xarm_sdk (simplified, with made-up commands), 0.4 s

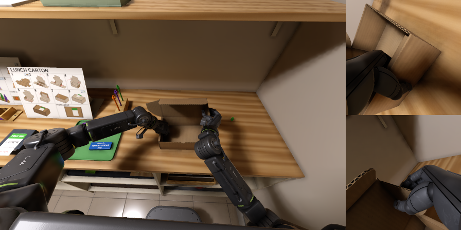R 527 -128 196, 90 36 -26, 38 -93 1, 14, tips 13 26 104, 18 53 106, 3 53 105, -10 53 102, -23 54 92. L 497 81 28, 28 9 -96, 7 99 12, 3, tips 13 -29 103, 17 -46 105, 5 -45 105, -11 -43 102, -22 -42 91. Base. Head 3 50. Camera 130 4 632, 64 3 -77, 5 -100 0
right.set_servo_cartesian([526.5, -128.0, 195.7, 177.9, -75.0, 24.3])
right.set_gripper_position(149)
right.move_thumb(12.5, 26.3, 104.5)
right.move_index(17.8, 53.0, 105.8)
right.move_middle(3.2, 53.1, 105.5)
right.move_ring(-10.2, 52.8, 102.2)
right.move_little(-23.0, 54.2, 91.8)
left.set_servo_cartesian([496.8, 81.5, 28.3, 172.9, 15.5, 174.1])
left.set_gripper_position(36)
left.move_thumb(12.9, -29.4, 103.2)
left.move_index(17.4, -45.7, 104.9)
left.move_middle(4.7, -45.0, 104.5)
left.move_ring(-10.8, -42.8, 101.6)
left.move_little(-22.4, -41.7, 91.2)
base.move(0.0, 0.0, 0.0)
head.move(3.1, 50.0)

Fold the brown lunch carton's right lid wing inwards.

right.set_servo_cartesian([527.1, -118.5, 194.0, 179.8, -75.1, 23.0])
right.set_gripper_position(111)
right.move_thumb(12.5, 26.2, 104.5)
right.move_index(17.7, 49.4, 104.8)
right.move_middle(3.1, 49.8, 104.5)
right.move_little(-23.0, 54.0, 91.8)
left.set_servo_cartesian([497.2, 81.2, 28.5, 172.5, 15.5, 174.1])
left.set_gripper_position(0)
left.move_thumb(14.9, -66.5, 80.1)
left.move_index(15.7, -21.6, 90.6)
left.move_middle(4.4, -37.0, 100.5)
left.move_ring(-9.5, -37.5, 98.7)
left.move_little(-22.3, -41.6, 91.1)
base.move(0.0, 0.1, 0.0)
